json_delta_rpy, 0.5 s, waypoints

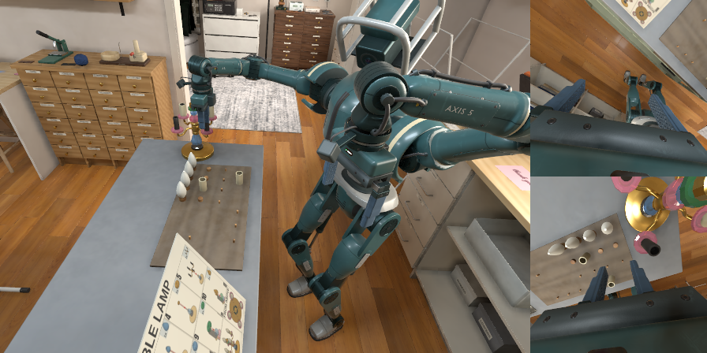R 471 -341 222, 0 0 -100, -54 -84 0, 40. L 370 348 402, 0 0 -100, 0 -100 0, 110. Base. Camera 688 653 763, -34 -71 -62, -92 40 5

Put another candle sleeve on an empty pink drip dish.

{"right": {"position": {"x": 51.9, "y": 124.5, "z": -134.3}, "rotation": {"roll": 0.5, "pitch": 0.0, "yaw": -18.9}}, "left": {"position": {"x": 0.0, "y": -0.1, "z": 0.0}}, "base": {"forward": 0.0, "left": 0.1, "turn_left": 0.0}}
